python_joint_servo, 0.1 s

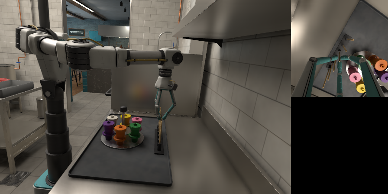R joints 82 34 -78 58 -100 93 21, 675 -225 145, 0 0 -100, -100 -2 0, 10, tips 0 -12 199, 9 5 200, -10 6 199. Torso joints 451. Base. Camera 639 -1026 462, -6 96 -26, 100 8 6
arm.servo_j([1.429, 0.588, -1.354, 1.004, -1.753, 1.618, 0.373])
arm.gripper.move(0.010)
arm.move_thumb(0.000, -0.012, 0.199)
arm.move_index(0.009, 0.005, 0.200)
arm.move_middle(-0.010, 0.006, 0.199)
torso.move(0.451)
base.move(0.000, 0.000, 0.000)

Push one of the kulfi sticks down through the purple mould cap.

arm.servo_j([1.418, 0.590, -1.356, 1.005, -1.756, 1.604, 0.373])
arm.gripper.move(0.001)
arm.move_thumb(0.000, -0.008, 0.199)
arm.move_index(0.004, 0.002, 0.200)
arm.move_middle(-0.006, 0.003, 0.199)
